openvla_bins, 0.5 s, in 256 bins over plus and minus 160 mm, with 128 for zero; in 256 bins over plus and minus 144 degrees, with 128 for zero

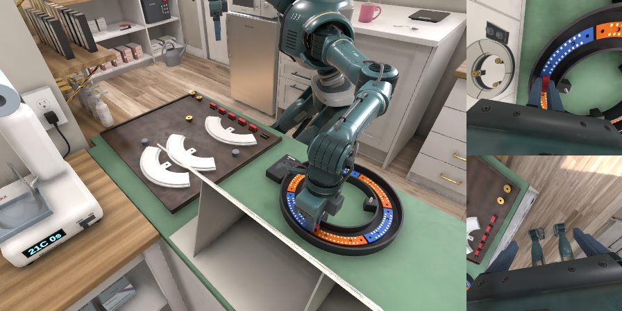R -62 -506 1093, 5 76 65, -4 -65 76, 110. L 183 155 611, 5 76 64, 71 -48 51, 12. Base. Camera 559, -5 -76 -65

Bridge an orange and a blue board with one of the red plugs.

128 128 128 128 128 128 255 128 131 131 128 128 128 0 128 128 128
